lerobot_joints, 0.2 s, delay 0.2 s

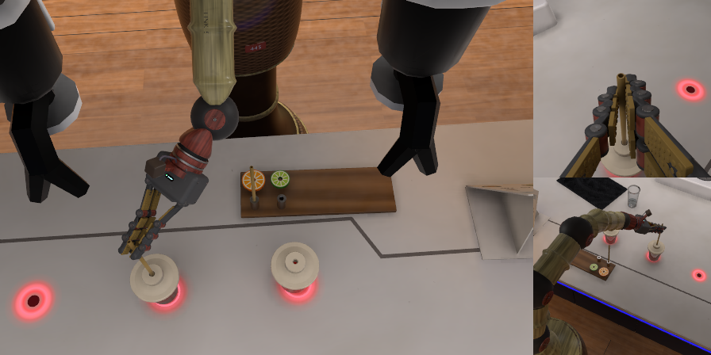R joints 16 22 50 60 -97 33 -59, 791 -375 1199, 49 -70 -52, -82 -57 0, 6. Torso joints 426. Camera 1152 -216 2049, -45 11 -89, 27 96 -2
{"j1.pos": 16.3, "j2.pos": 21.9, "j3.pos": 50.4, "j4.pos": 59.7, "j5.pos": -96.9, "j6.pos": 32.5, "j7.pos": -59.1, "grip.pos": 5, "t1.pos": 426.5}

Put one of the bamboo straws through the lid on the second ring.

{"j1.pos": 16.2, "j2.pos": 26.8, "j3.pos": 54.8, "j4.pos": 54.7, "j5.pos": -103.5, "j6.pos": 33.3, "j7.pos": -51.3, "grip.pos": 0, "t1.pos": 426.4}
